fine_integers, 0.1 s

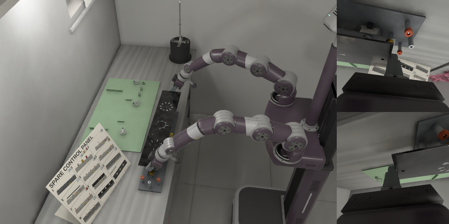R 689 -353 931, 51 -4 -86, 5 100 -1, 0. L 711 258 930, 51 -1 -86, 3 100 1, 0. Base. Camera 407 1255 2309, 14 -71 -69, -99 -16 -3
68921,-35312,93115,614,26096,-376,0,71090,25798,92988,467,26002,59,0,0,0,0

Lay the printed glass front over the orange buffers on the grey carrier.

69208,-31031,93477,566,26103,-177,0,71285,28824,93286,522,25973,-146,0,1,-13,0
